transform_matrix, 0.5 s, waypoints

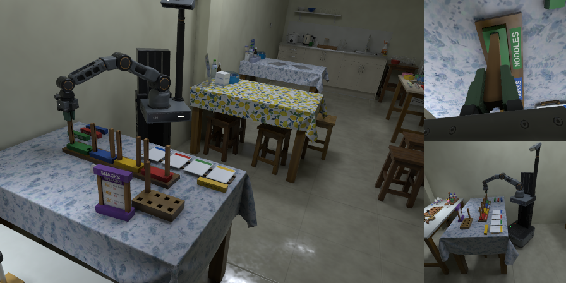R 323 -542 201, 0 0 -100, -71 71 0, 18. Base. Camera 2018 -390 839, -84 35 -42, 34 94 8
matrix: -0.707 -0.707 0.001 0.323 -0.707 0.707 0.000 -0.542 -0.001 -0.001 -1.000 0.201; gripper: 0.018
base: 0.000 0.000 0.000

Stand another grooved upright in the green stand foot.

matrix: -0.706 -0.708 -0.007 0.324 -0.708 0.706 0.001 -0.541 0.004 0.006 -1.000 0.177; gripper: 0.000
